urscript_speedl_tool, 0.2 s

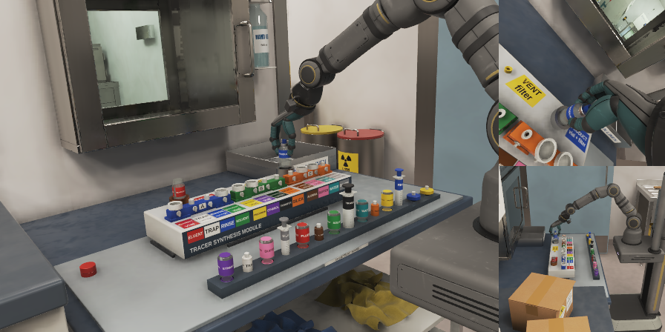R 71 233 1052, 0 100 1, -62 0 79, 24, tips 13 21 105, 20 56 105, 6 57 106. Base. Camera 1145, -2 25 97, 100 7 0

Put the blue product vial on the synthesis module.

speedl(in_tool([0.002, 0.002, 0.058, 0.00, 0.00, 0.00]), a=5)
rq_move(226)
set_thumb([0.000, 0.000, 0.000])
set_index([0.000, 0.000, 0.000])
set_middle([0.000, 0.000, 0.000])
set_base([0.000, 0.000, 0.00])
